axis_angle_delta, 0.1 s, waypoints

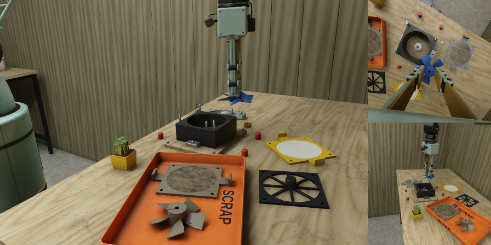R 518 -585 157, 2 -1 -100, 94 33 2, 36. Base. Camera -371 -1000 408, 77 53 -35, 55 -83 -5

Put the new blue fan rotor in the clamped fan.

position: -3.2 1.3 0.0; rotation: 0.63 0.76 0.14 1.4; gripper: 0.0
base: 0.0 0.0 0.0
